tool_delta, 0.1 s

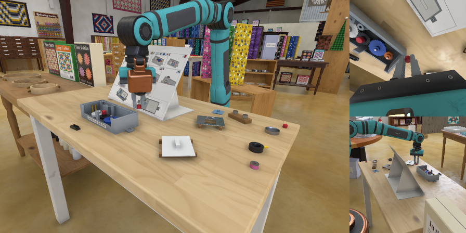R -115 195 609, 1 100 0, 96 -1 27, 15. Base. Camera 277, 1 36 93, 100 -4 0

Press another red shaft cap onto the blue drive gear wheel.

R527424508501500500485 B500500500
